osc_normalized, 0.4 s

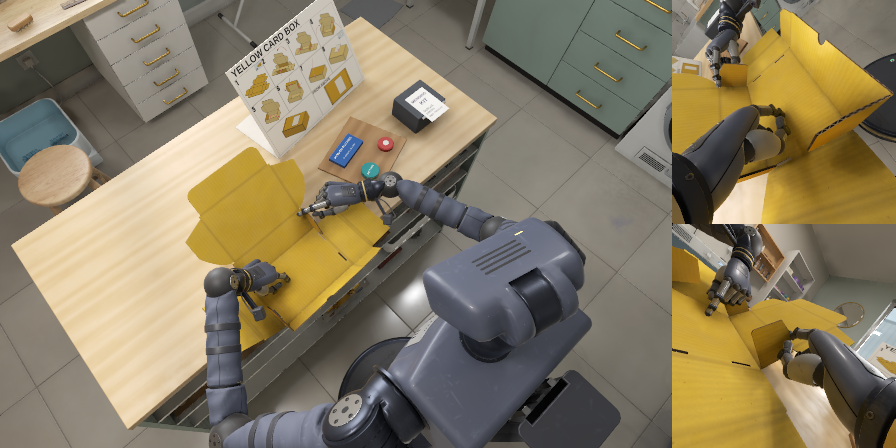R 564 -74 886, 35 60 -72, 36 62 69, 0, tips 33 78 94, 28 113 120, 6 40 64, -10 37 58, -22 37 54. L 479 170 879, -1 13 -99, -9 99 13, 0, tips 33 -78 95, 29 -110 121, 6 -40 64, -10 -38 59, -22 -37 55. Base. Camera 78 260 2025, 34 -28 -90, -66 -75 -1

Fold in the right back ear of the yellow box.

[-0.187, 0.112, -0.045, 0.004, -0.002, -0.101, 1.00, 0.000, 0.000, 0.000, 0.002, -0.010, 0.006, 0.000, 0.000, 0.000, 0.000, 0.000, 0.000, 0.000, 0.000, 0.000, 0.000, 0.000, 0.000, 0.000, 0.000, 0.000, 1.00, 0.000, 0.000, 0.000, 0.000, 0.000, 0.000, 0.000, 0.000, 0.000, 0.000, 0.000, 0.000, 0.000, 0.000, 0.000, 0.000, 0.000, 0.000]
